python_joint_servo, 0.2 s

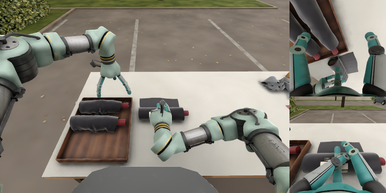R joints 64 23 -107 120 25 -128 -92, 541 -67 908, 98 -1 -21, -11 -87 -48, 26, tips 0 34 129, 13 13 155, -10 5 154. L joints 99 21 -109 66 -104 94 22, 615 153 947, 0 0 -100, 99 14 0, 142, tips 0 82 147, 71 -41 146, -72 -41 146. Torso joints 360. Base. Head 0 45. Camera 107 0 1397, 71 0 -71, 0 -100 0
right.servo_j([1.118, 0.404, -1.872, 2.102, 0.440, -2.227, -1.606])
right.gripper.move(0.026)
right.move_thumb(0.000, 0.034, 0.129)
right.move_index(0.013, 0.013, 0.155)
right.move_middle(-0.010, 0.005, 0.154)
left.servo_j([1.733, 0.359, -1.907, 1.154, -1.809, 1.649, 0.388])
left.gripper.move(0.142)
left.move_thumb(0.000, 0.082, 0.147)
left.move_index(0.071, -0.041, 0.146)
left.move_middle(-0.072, -0.041, 0.146)
torso.move(0.360)
base.move(0.000, 0.000, 0.000)
head.move(0.002, 0.784)

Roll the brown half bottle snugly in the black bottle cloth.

right.servo_j([1.154, 0.401, -1.889, 2.059, 0.434, -2.158, -1.614])
right.gripper.move(0.033)
right.move_thumb(0.000, 0.034, 0.130)
right.move_middle(-0.020, 0.010, 0.157)
left.servo_j([1.733, 0.358, -1.907, 1.153, -1.809, 1.649, 0.387])
left.move_middle(-0.072, -0.042, 0.146)
head.move(0.003, 0.784)
